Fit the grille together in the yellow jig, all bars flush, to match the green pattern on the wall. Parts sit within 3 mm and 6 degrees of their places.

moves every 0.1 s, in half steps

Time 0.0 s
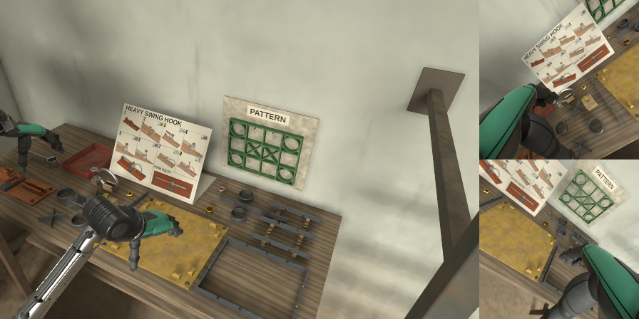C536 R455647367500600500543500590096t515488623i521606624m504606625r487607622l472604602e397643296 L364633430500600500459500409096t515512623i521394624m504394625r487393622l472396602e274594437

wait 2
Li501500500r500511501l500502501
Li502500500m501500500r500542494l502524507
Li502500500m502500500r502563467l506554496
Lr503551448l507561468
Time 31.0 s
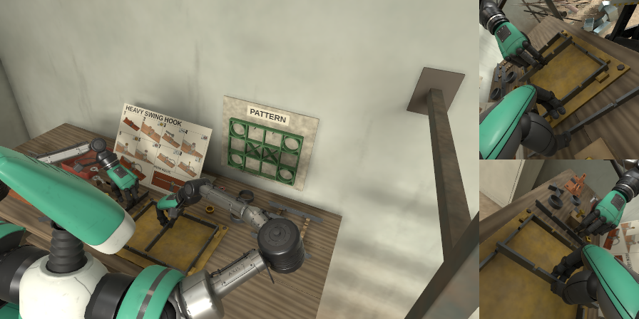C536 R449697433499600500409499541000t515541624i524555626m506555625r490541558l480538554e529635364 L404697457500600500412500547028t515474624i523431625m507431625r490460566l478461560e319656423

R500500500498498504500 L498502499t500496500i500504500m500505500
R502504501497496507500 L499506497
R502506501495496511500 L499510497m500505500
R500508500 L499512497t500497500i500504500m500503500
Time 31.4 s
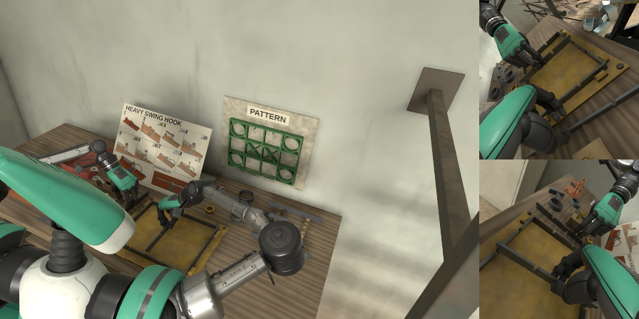C536 R449698433494600498408495539000t515541624i524555626m506555625r490541558l480538554e530638364 L404698457500600500412500547020t515471624i523435625m506437625r490460566l478461560e319657423

R498510499 L496512498501500498500t500497500i500501500
R498510499 L496510498t500500501
R500510500 L496510498t500498499i500501499m500502499
R500510500 L499510497t501489497i499506499m499506498r500500498l501499498
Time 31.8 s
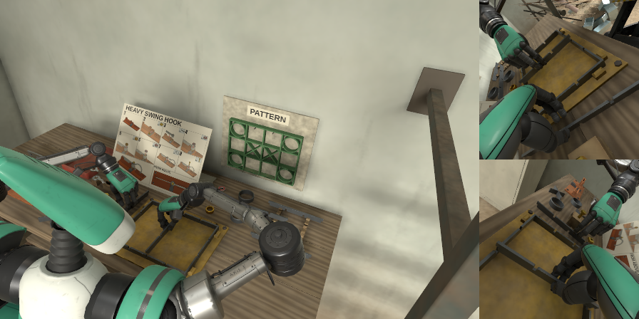C536 R449700433494600498408495539000t515541624i524555626m506555625r490541558l480538554e530639365 L404700457500600500412500547017t515469624i523437625m506438625r490460566l478461560e318658422

R501512498 L501512498t500498500i500499501m500501500r501500500l501500500
R501510498 L500510500t500494499i500501500m500502499r500500499l500500499
R500510500 L500510500t499506502i501498501m500496502r500500501l500500501
R500510500 L500510500500498500500m500497501
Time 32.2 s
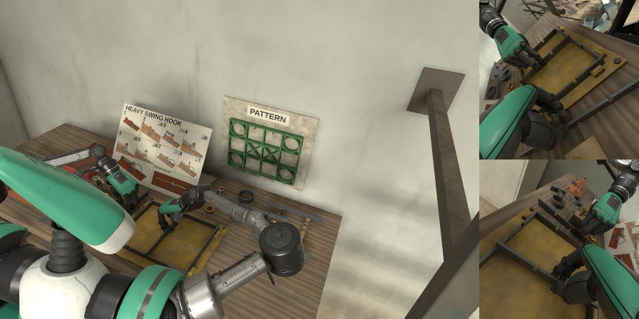C536 R449703433494600498408495539000t515541624i524555626m506555625r490541558l480538554e530640365 L404703457500600500412500547011t515465624i524438625m506440625r490460565l479461559e318659422

R498510499 L500512500e500496500
R499510497 L498512499
R500508500
R500502500
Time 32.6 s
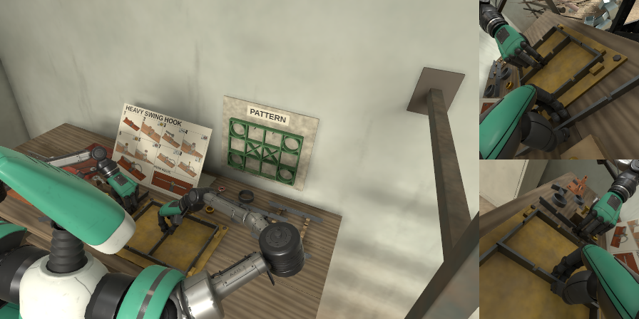C536 R449705433494600498408495539000t515541624i524555626m506555625r490541558l480538554e530640365 L404705457500600500411500546016t515468625i524438626m506438625r490460566l479461559e318658422

L500500500
hold
hold
Lt500495500i500505500m500504500
Lt500494500i500506500m500505500
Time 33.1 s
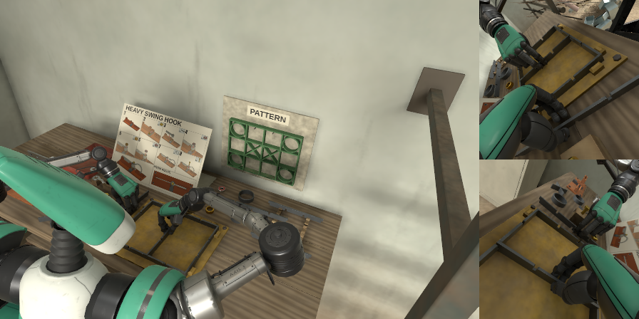C536 R449705433494600498408495539000t515541624i524555626m506555625r490541558l480538554e530640366 L404705457500600500411500546014t515468625i524438626m506439625r490460566l479461559e318659422

Lt500494500i500506500m500505500
Lt500499500i500506500m500505500
Li500506500m500505500
Lm500505500
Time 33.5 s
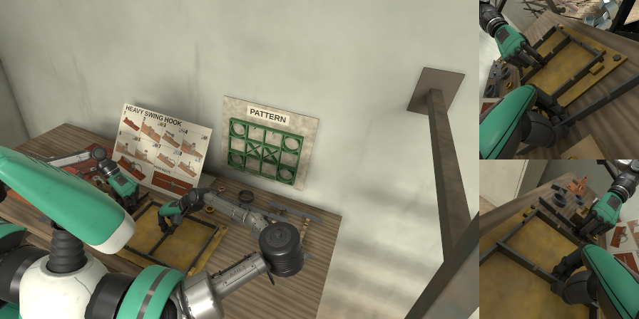C536 R449705433494600498408495539000t515541624i524555626m506555625r490541558l480538554e530640366 L404705457500600500411500546004t515464625i524446626m506445626r490460566l479461559e318659422

Lt501494499i499503499m500501499
Lt502480493i498507496m499506496r500500498l500500498
Lt504469486i497512494m499510493r500500497
Lt504467483i496516492m499514491l501500497
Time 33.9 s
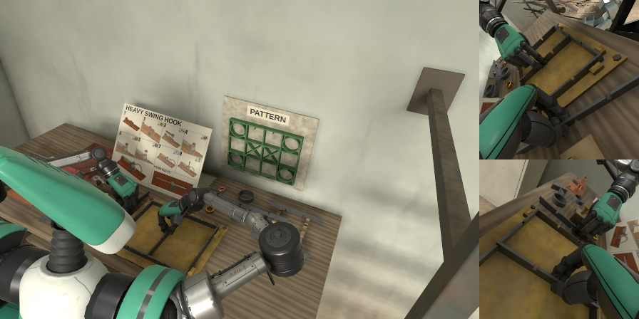C536 R449705433494600498408495539000t515541624i524555626m506555625r490541558l480538554e530640366 L404705457500600500411500546000t515461624i524447625m506447625r490460564l478461558e318659422

L501498498t504469485m499515492r500500497
Lr500500497l501499498
Ll500500498
Lt505468484i492513494r500500497l500500498
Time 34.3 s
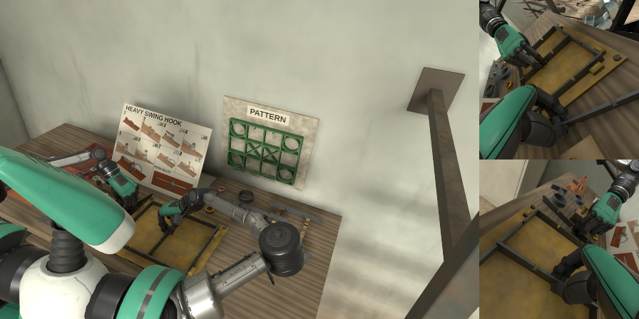C536 R449705433494600498408495539000t515541624i524555626m506555625r490541558l480538554e530640366 L404705457500600500411500546000t515462624i528450625m508446625r490460561l479460555e318659422

hold
Lm497515491r500499497l501502500
Li496515493
hold
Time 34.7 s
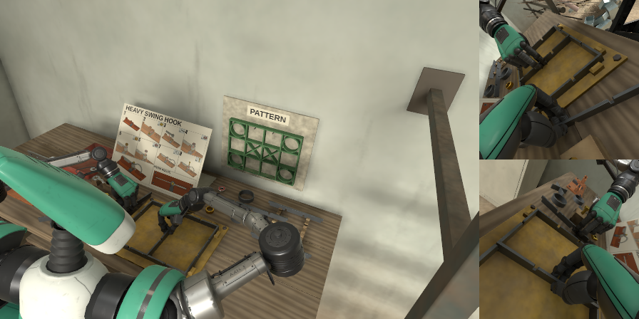C536 R449705433494600498408495539000t515541624i524555626m506555625r490541558l480538554e530640366 L404705457500600500411500547000t514461624i525448625m505446625r490459558l479462554e318659422

Ll501500500
Lt505468484
hold
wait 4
Rt502516493i498492497m500492496l500500501 L501472498500496500500
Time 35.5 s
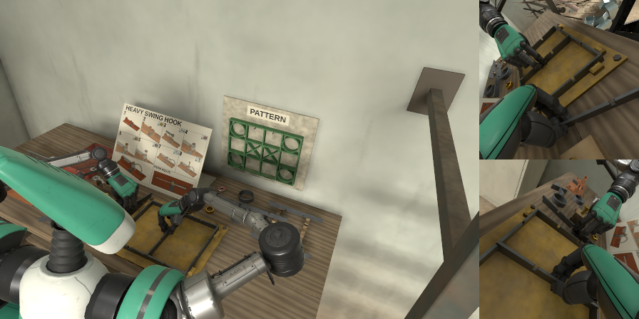C536 R449705433494600498408495539000t515541624i524555626m506555625r490541558l480538554e530640366 L404705457500600500411500546000t514462624i528450625m504446625r491459558l480462554e318659422

Rt500503499i500499499m500499499l500500501 L502448496500488500500
R501496498t500499500i500501500m500501500l501500500 L509436491500476500500
R501490498t500499500i500502500m500502500l500500499 L517444482498466499500
R508468502500504500500t500499500i500502500m500502500 L524454476498458499500
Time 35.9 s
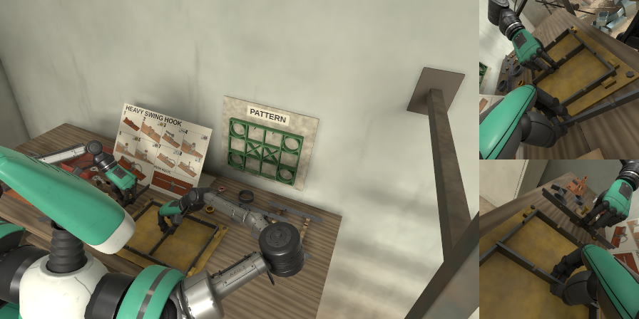C536 R449704433494600498408495539003t515539625i524557626m506557626r490541558l479538554e530640365 L405695455501600500406501533000t514462624i528450625m504446625r491459558l480462554e316656420

R521446508500510500500t500498500i500502500m500502500 L528462473498454499500e482478483
R550442521498524499500t500492500i500506500m500507500r500500502l501500502 L530470470498454499500e483478483
R578456532498540499500t500487500i500510500m500512500 L531478468499454497500e485480484
R594476540499550497500t500484500i500514500m500516500r500499506l500501504 L532486469499452497500
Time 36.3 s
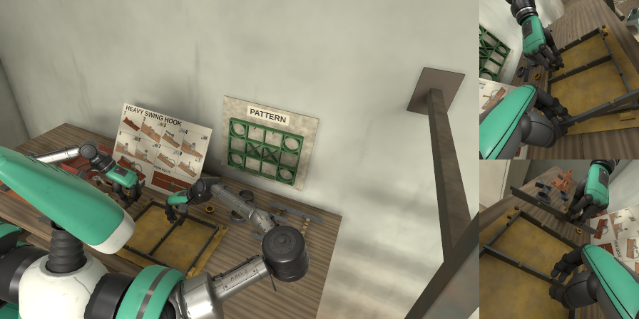C536 R458695437493600498416495553017t515532625i524563626m506564625r491541559l479538555e532638359 L411689450502600499400502502000t514462624i528450625m504446625r491459558l480462554e312651417

R596488541499554497500t500488500m500510500l500500503 L531490471496452498500
R590494540497554496500r499500504l500500503 L531492471496452498500
R586496538498556495500r499500502 L530494470498452499500
R582498536500556496500i500501499r500500502l500501501 L531496468498452499500
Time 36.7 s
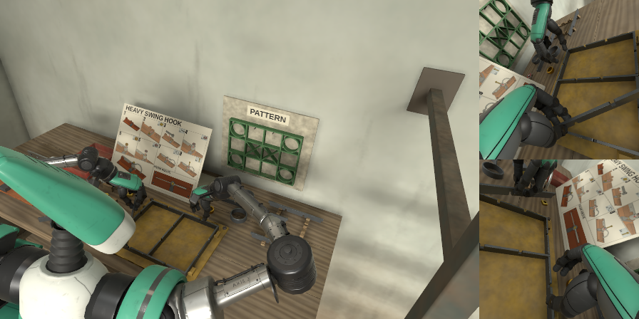C536 R475693444494600499437497578038t515521625i524574626m506574625r490541564l479538559e533636352 L417688445503600498404503473000t514462624i528450625m504446625r491459558l480462554e312648417

R581498534500556496500l500501501 L531496468498454499500e517470506
R581498534500556496500 L532498469498454499500
R581498536500556496500r500500501 L531498471499452497500
R581498536500556496500 L532498469497452496500
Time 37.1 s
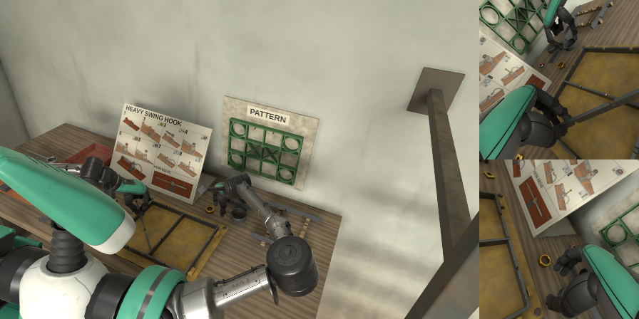C536 R493693452496600500476499597039t515520625i524574625m506574625r490540566l479539560e533634350 L424688438505600498420503440000t514462624i528450625m504446625r491459558l480462554e317642419

R582500536497556496500e490484513 L533498467496452498500
R588500539498556495500 L534502465498452499500
R591504541498554495500 L537506464498452499500
R593506542500552496500 L537508464498454499500e585458520
